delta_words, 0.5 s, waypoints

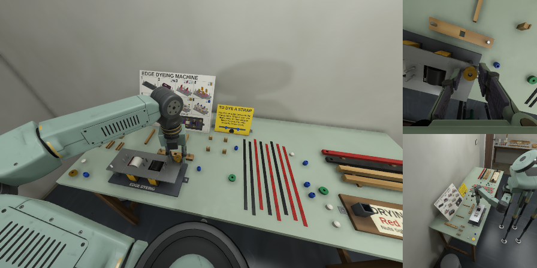R -95 451 336, 0 100 0, 100 0 9, 37. Base. Camera 551, 0 70 72, 100 0 0

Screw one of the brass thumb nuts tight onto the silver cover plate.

R right 1 ccw 62 B500500500
